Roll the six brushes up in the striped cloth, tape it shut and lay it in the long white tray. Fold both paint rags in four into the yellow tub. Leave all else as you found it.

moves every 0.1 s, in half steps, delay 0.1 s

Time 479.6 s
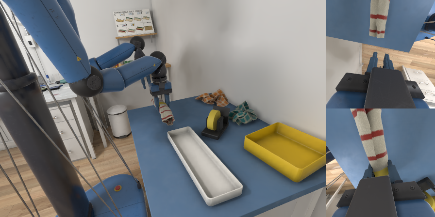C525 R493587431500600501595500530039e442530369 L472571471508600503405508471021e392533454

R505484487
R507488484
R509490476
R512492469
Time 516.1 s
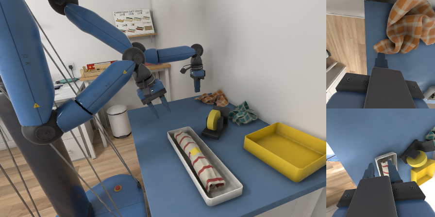C525 R495575393532594510590467527040e417552344 L544589485502600501521500402000e465522469

L507490486501500494500
L510494488501500494514
L510496488501500496500
L509496486503500495508
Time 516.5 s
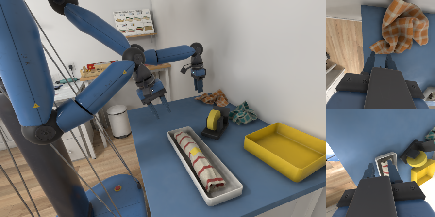C525 R495575393532594510590467527040e417552344 L546587482507600501521500402033e464524467

L511496485503500493500
L511498483501500494500
L512502481500500492500
L514506481502500491500
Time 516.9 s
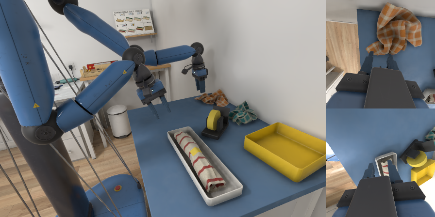C525 R495575393532594510590467527040e417552344 L549586478511599503521500402041e463525465

L514510481502500491500
L514512481502500491500
L510514490
L506514499
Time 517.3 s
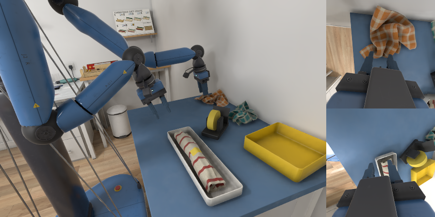C525 R495575393532594510590467527040e417552344 L552589474517598505521501402041e463526463

L504516501500500498500
L502518502
L500518500
L500518500
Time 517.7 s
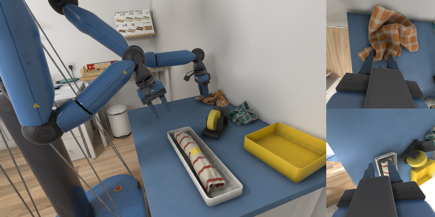C525 R495575393532594510590467527040e417552344 L553593474518598505521501402041e463525463

L500522500
L502520500
L500512500
hold
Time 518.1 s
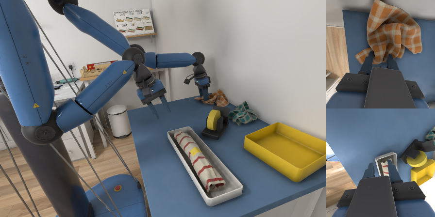C525 R495575393532594510590467527040e417552344 L553597474518598505521501402041e465524463

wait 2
L500500500
L500500500500500500490
L500500500500500500490
L500500500500500500490
hold
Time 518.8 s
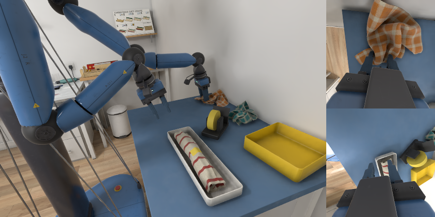C525 R495575393532594510590467527040e417552344 L553597474518598505521501402041e465524463

L500498500500500500490
L500498500500500500490
L500500500500500500490
L500500500500500500490
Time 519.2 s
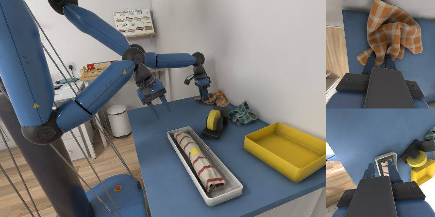C525 R495575393532594510590467527040e417552344 L553597474518598505521501402031e465524463

L500500500500500500490
L500500500500500500490
L498500500500500500494
L498498500500500500494
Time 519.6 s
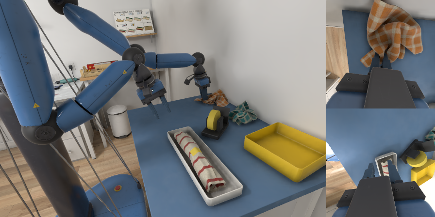C525 R495575393532594510590467527040e417552344 L553597474518598505521501402012e465524463

L500498500500500500494
hold
L500500500
hold
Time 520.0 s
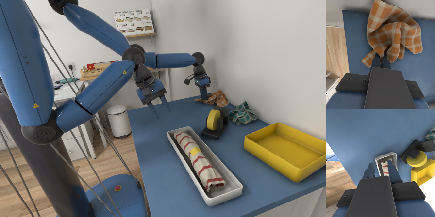C525 R495575393532594510590467527040e417552344 L553597474518598505521501402009e465524463

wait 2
L500486500
L498472500502500498500
L496466499501500496500
L493466497
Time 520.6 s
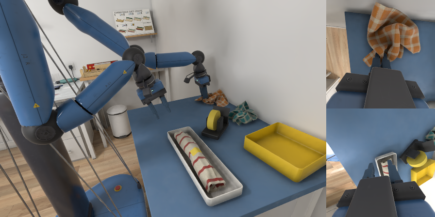C525 R495575393532594510590467527040e417552344 L553594475519598505521501402009e463525463

L494462499502500498500
L492460500502500498500
L491460498500500498500
L489458496501500496500
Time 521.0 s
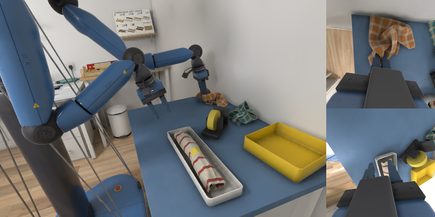C525 R495575393532594510590467527040e417552344 L552586474521598506522501402009e460529462

L489454496501500494500
L489450496501500494500
L485448495503500493500
L482444491502500491500
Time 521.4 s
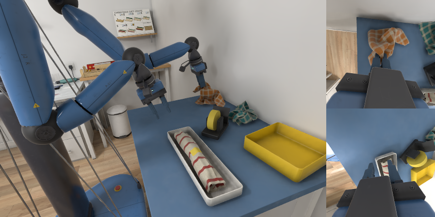C525 R495575393532594510590467527040e417552344 L549576473526596506522501402009e456532461

L480440490502500491500
L478438490502500491500
L475438489502500491500
L475438487502500491500
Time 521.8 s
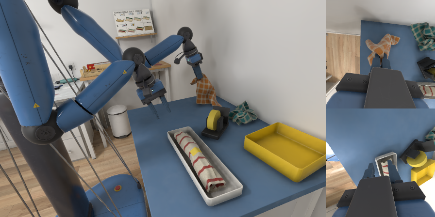C525 R495575393532594510590467527040e417552344 L545562471532594508522501402009e451536460

L472442485502500491500
L472444485502500489500
L471446486504500489500
L469448488504500489500
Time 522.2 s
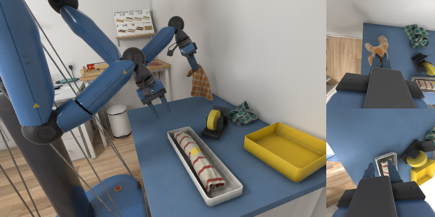C525 R495575393532594510590467527040e417552344 L539549468540591510522501402009e448538458

L469448486503500487500
L466450484503500487500
L464452485503500487500
L462454483503500487500
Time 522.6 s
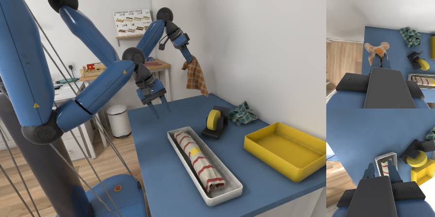C525 R495575393532594510590467527040e417552344 L531537465549587513522502402009e444540456

L460456482503500487500
L460454482503500487500
L457456480503500487500
L460460482502500487500
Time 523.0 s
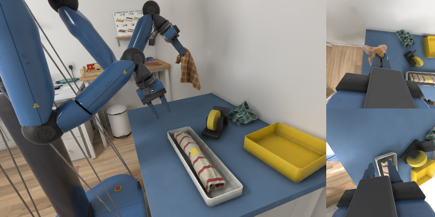C525 R495575393532594510590467527040e417552344 L523527461557581515522502402009e440543454

L473476489501500494500
hold
hold
hold
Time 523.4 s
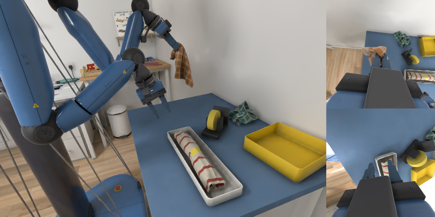C525 R495575393532594510590467527040e417552344 L516521458562577516522502402009e438544452

hold
hold
hold
hold
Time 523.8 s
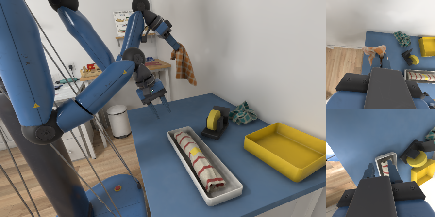C525 R495575393532594510590467527040e417552344 L517522458562577516522502402009e438544452

hold
hold
hold
hold
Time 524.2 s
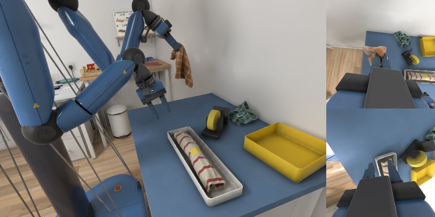C525 R495575393532594510590467527040e417552344 L517522458562577516522502402009e438544452

hold
hold
hold
hold
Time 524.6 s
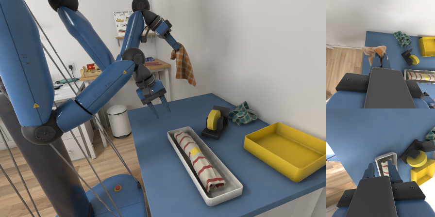C525 R495575393532594510590467527040e417552344 L517522458562577516522502402009e438544452

hold
hold
hold
hold
